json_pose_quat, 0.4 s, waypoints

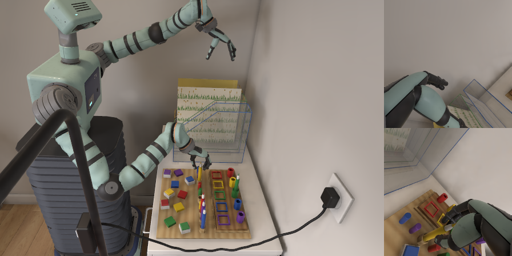R 534 -171 101, 4 -1 -100, 100 0 4, 23, tips 13 22 105, 20 57 105, 6 57 105. L 601 36 489, 0 0 -100, -100 0 0, 81, tips 13 10 103, 18 -89 104, 3 -90 105. Camera 444 -965 799, 5 84 -54, 100 -3 5
{"right": {"position": [0.534, -0.171, 0.101], "rotation": [0.016, 0.707, 0.707, 0.010], "gripper": 0.023, "thumb": [0.013, 0.022, 0.105], "index": [0.020, 0.057, 0.105], "middle": [0.006, 0.057, 0.105]}, "left": {"position": [0.601, 0.036, 0.489], "rotation": [0.001, -0.707, 0.707, 0.000], "gripper": 0.081, "thumb": [0.013, 0.010, 0.103], "index": [0.018, -0.089, 0.104], "middle": [0.003, -0.090, 0.105]}}

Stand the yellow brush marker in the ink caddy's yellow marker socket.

{"right": {"position": [0.534, -0.171, 0.090], "rotation": [0.016, 0.707, 0.707, 0.011], "gripper": 0.007, "thumb": [0.013, 0.030, 0.105], "index": [0.020, 0.049, 0.105], "middle": [0.006, 0.049, 0.105]}, "left": {"position": [0.601, 0.036, 0.490]}}
